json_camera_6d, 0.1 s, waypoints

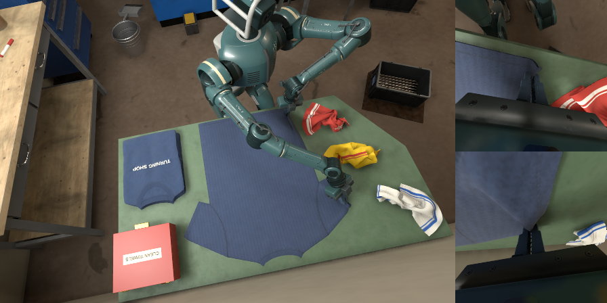R 493 208 985, 47 72 52, 74 -64 20, 4. L 299 -199 1174, 9 38 92, 98 -20 -1, 5. Base. Camera 1843, -8 -38 -92
{"right": {"position": [0.493, 0.208, 0.985], "rotation": [-0.472, -0.290, 0.833, 0.745, -0.636, 0.201], "gripper": 0.004}, "left": {"position": [0.299, -0.199, 1.174], "rotation": [-0.180, -0.904, 0.388, 0.980, -0.200, -0.012], "gripper": 0.005}, "base": [0.000, 0.000, 0.000]}

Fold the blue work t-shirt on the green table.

{"right": {"position": [0.494, 0.210, 0.988], "rotation": [-0.479, -0.291, 0.828, 0.742, -0.638, 0.206], "gripper": 0.006}, "left": {"position": [0.300, -0.198, 1.177], "rotation": [-0.185, -0.902, 0.391, 0.978, -0.208, -0.018], "gripper": 0.006}, "base": [0.000, 0.000, 0.000]}
